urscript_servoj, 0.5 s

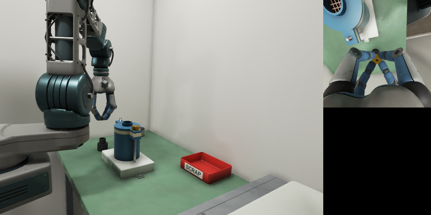R joints 25 -63 -3 126 1 57 -70, 434 104 169, 0 -1 -100, -31 95 -1, 18, tips 0 -19 156, 19 0 157, 0 18 156, -18 0 156. Torso joints 580. Base. Camera -60 -621 375, 75 63 -19, 65 -76 5
servoj([0.4287, -1.0971, -0.0526, 2.1963, 0.0140, 0.9985, -1.2271])
rq_move(227)
set_thumb([0.000, -0.019, 0.156])
set_index([0.019, 0.000, 0.157])
set_middle([0.000, 0.018, 0.156])
set_ring([-0.018, 0.000, 0.156])
set_torso([0.580])
set_base([0.000, 0.000, 0.0000])

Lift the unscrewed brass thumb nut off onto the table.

servoj([0.1811, -1.0531, 0.0706, 2.3040, 0.0036, 0.7705, 0.1032])
rq_move(251)
set_thumb([0.000, -0.009, 0.152])
set_index([0.003, -0.002, 0.148])
set_middle([0.001, 0.002, 0.148])
set_ring([-0.004, -0.002, 0.149])
set_base([0.000, 0.000, 0.0002])
